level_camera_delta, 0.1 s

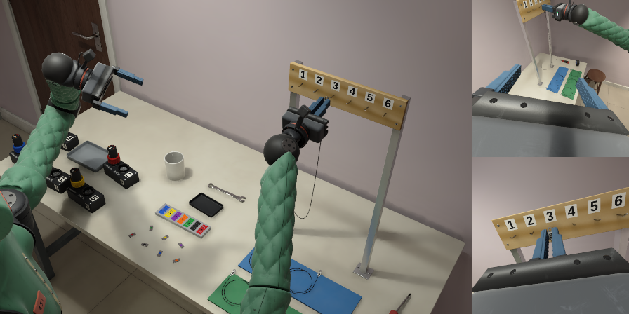R 228 750 1141, 58 -15 80, 81 0 -59, 9. L -294 767 1204, 93 34 -14, -25 28 -93, 110. Camera 1402, 0 63 77, 100 0 0

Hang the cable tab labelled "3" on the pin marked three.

R502500501500500500491 L500500500500500500500
